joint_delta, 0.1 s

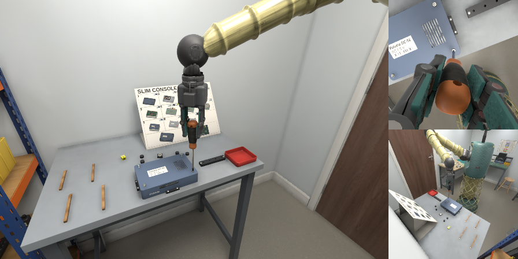R joints 134 49 38 115 110 65 113, 660 -290 216, 0 0 -100, -90 -44 0, 31. Torso joints 665. Base. Camera 329 110 472, 57 -70 -44, -77 -63 1

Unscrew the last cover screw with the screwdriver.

R482515522501483516242491 B500500500
